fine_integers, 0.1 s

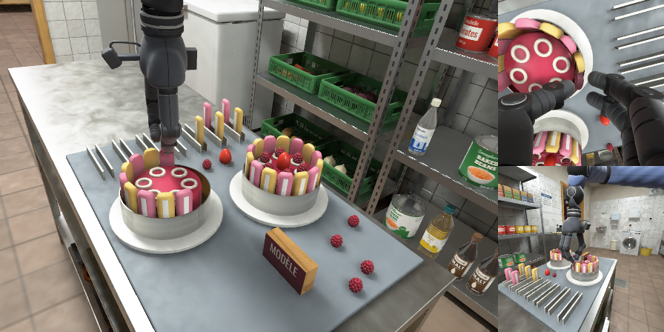R 639 39 129, 1 5 -100, 40 92 5, 16, tips 0 -20 176, 15 18 178, -15 18 178. Base. Camera 370 -438 434, 59 59 -55, 74 -66 9
63945,3889,12911,6416,30701,820,1555,0,-1981,17623,1517,1799,17798,-1517,1848,17792,0,0,0

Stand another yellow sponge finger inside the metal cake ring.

65768,5213,14936,2160,31363,775,1691,0,-2096,17622,1517,1924,17797,-1517,1884,17793,-1,2,3
